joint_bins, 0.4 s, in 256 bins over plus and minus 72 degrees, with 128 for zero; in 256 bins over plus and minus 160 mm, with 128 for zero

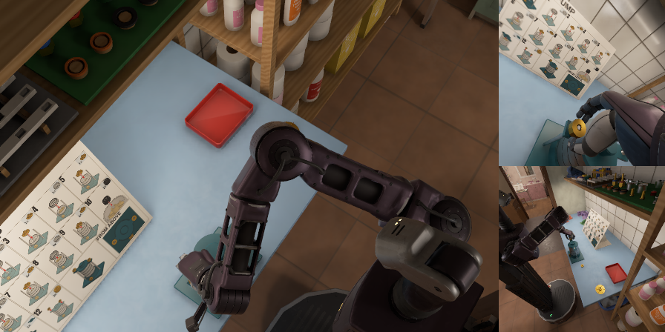R joints 114 -12 -114 109 76 -82 136, 392 132 171, 1 0 -100, 97 -24 1, 32, tips 12 17 104, 20 62 105, 5 61 105, -8 34 55, -18 33 50. Torso joints 685. Base. Camera 160 277 1305, 24 -33 -91, -81 -59 1

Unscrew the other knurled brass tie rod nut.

128 128 128 128 128 128 128 65 128 133 128 128 123 128 128 123 128 128 128 128 128 128 128 128 128 128 128
